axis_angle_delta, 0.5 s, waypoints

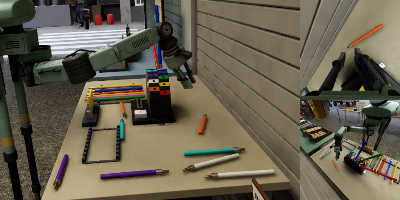R 857 -97 977, 46 9 -88, -70 -58 -42, 26. Base. Camera 587 -1487 1351, 7 95 -30, 100 -9 -4

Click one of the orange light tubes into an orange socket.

position: 4.0 -4.2 -7.8; rotation: 0.12 0.49 -0.86 45.5
base: 0.0 0.0 0.0
